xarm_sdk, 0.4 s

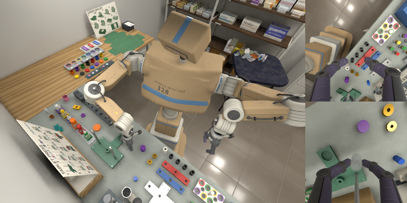R 365 -180 120, 1 0 -100, 72 70 1, 21, tips 0 -19 146, 0 19 146. L 286 246 301, 0 0 -100, 93 36 0, 37, tips 0 27 146, 0 -27 147. Base. Camera 676 43 1081, -58 -16 -80, -32 95 4
right.set_servo_cartesian([365.4, -179.5, 119.9, 179.6, 0.1, 134.1])
right.set_gripper_position(143)
right.move_thumb(0.0, -18.7, 145.9)
right.move_index(0.0, 19.0, 146.1)
left.set_servo_cartesian([285.8, 245.7, 300.8, 179.7, 0.0, 111.2])
left.set_gripper_position(252)
left.move_thumb(0.0, 27.2, 146.0)
left.move_index(0.0, -26.7, 146.7)
base.move(0.0, 0.0, 0.0)

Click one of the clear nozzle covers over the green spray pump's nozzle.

right.set_servo_cartesian([338.3, -289.3, 169.8, 180.1, -0.1, 134.1])
right.set_gripper_position(43)
right.move_thumb(0.0, -9.6, 142.9)
right.move_index(0.0, 5.1, 141.6)
left.set_servo_cartesian([285.8, 245.3, 301.0, 179.7, 0.1, 111.2])
left.move_thumb(0.0, 26.6, 145.9)
left.move_index(0.0, -26.7, 146.6)
base.move(0.1, 0.2, 0.0)
